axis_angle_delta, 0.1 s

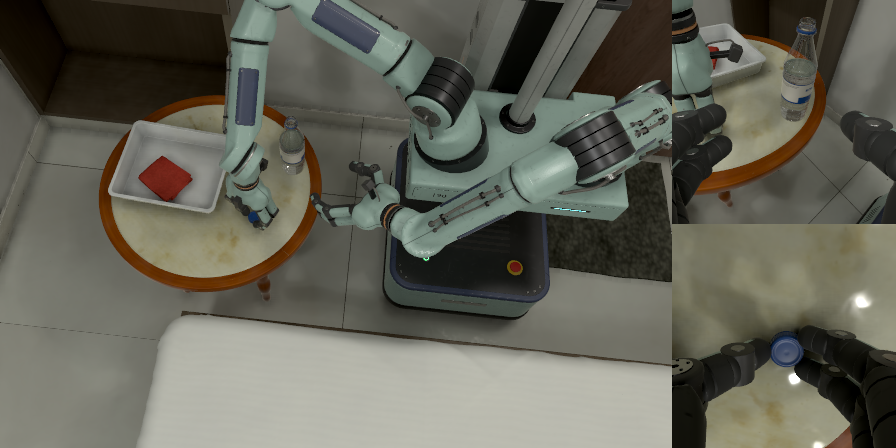R 219 -631 536, 0 0 -100, 41 91 0, 21, tips 0 -22 176, 15 21 178, -15 21 178. L 205 -419 710, -59 -66 -47, -78 61 13, 97, tips 0 61 177, 15 -59 178, -15 -59 178. Camera 865 -406 1892, -43 -1 -90, -10 99 4

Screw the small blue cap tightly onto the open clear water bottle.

right position: 0.0 0.0 2.4; rotation: 0.03 0.00 1.00 0.5; gripper: 0.6; thumb: 0.0 1.2 -0.4; index: 0.0 -0.9 -0.3; middle: 0.0 -1.0 -0.3
left position: 0.0 0.0 0.0; gripper: 9.8; thumb: 0.0 0.1 0.0; index: 0.0 -0.1 0.0; middle: 0.0 -0.1 0.0
